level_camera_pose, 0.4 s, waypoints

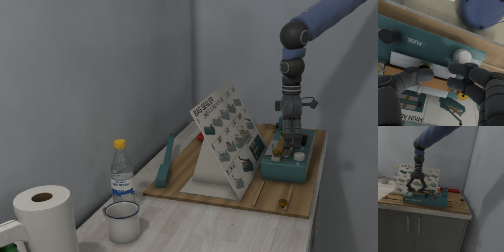R 315 555 1412, 0 100 -6, -8 -6 -100, 23, tips 0 -24 159, 15 21 160, -15 22 161. Base. Camera 657, -1 32 95, 100 3 0
R579639603500600494492494400023t500500500i500500500m500500500 B500500500

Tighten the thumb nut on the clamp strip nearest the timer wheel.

R579640609500600494492494400024t500499501
